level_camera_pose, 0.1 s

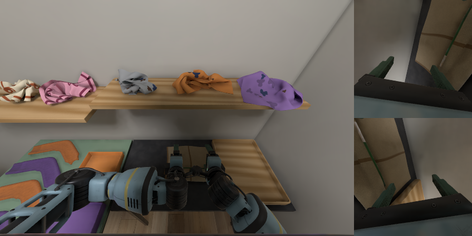R 145 524 301, 0 50 87, 1 -87 50, 97. L -5 523 301, -1 50 87, -1 87 -50, 97. Base. Head 0 42. Camera 621, 0 67 74, 100 0 0
R536631325500550587501413550097 L499631325499550587499587450097 B500500500 E500500

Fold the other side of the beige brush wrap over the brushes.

R537632329501562578501422562095 L498632329499562578499578438095
